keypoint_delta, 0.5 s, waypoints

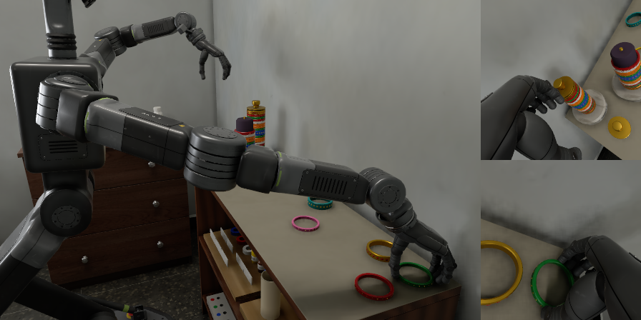R 353 461 598, 0 100 0, 100 0 3, 65, tips 15 8 125, 21 88 125, 4 87 125, -12 83 122, -27 84 109. L -103 143 1360, 0 100 0, -98 0 18, 67, tips 15 -6 124, 21 -88 125, 4 -88 125, -13 -88 121, -27 -90 108. Base. Camera 475, 0 34 94, 100 1 0

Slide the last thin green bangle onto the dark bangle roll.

R476443540515500498484501502t500518499i499488500m500494499r500499500l500499500 L500500499496499501505499499t500500500i500500500m500500500r500500500l500500500 B500500500
